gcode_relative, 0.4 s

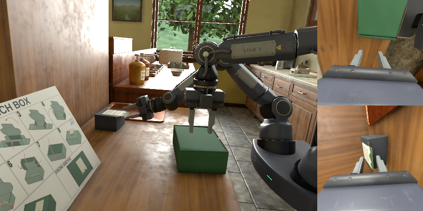R 760 -241 82, 92 -20 -35, -34 8 -94, 36. L 490 181 171, 0 0 -100, -100 0 0, 47. Base. Camera 641 852 419, -3 -97 -26, -100 2 5

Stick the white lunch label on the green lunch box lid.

T1 G91 G1 X0.0 Y0.2 Z-0.3 A0.0 B0.0 C0.0 S0.0
